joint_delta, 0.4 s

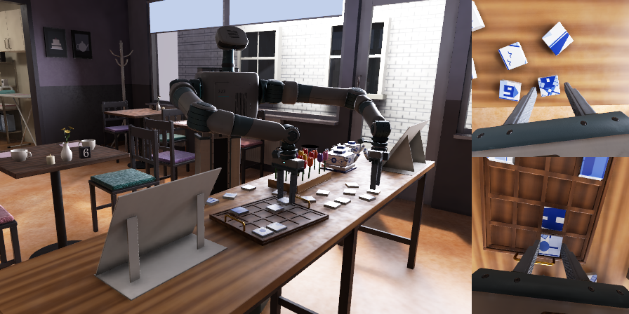R joints 82 6 -99 86 -98 79 151, 577 74 787, 0 0 -100, -93 -36 0, 51. L joints 80 75 -99 95 85 -71 -122, 522 560 778, 0 0 -100, -60 80 0, 68. Torso joints 666. Base. Camera 1804 -591 1276, -91 33 -23, 34 94 1

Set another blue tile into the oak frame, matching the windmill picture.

R500503500502500500499491 L500499500503499499504500 B500500500
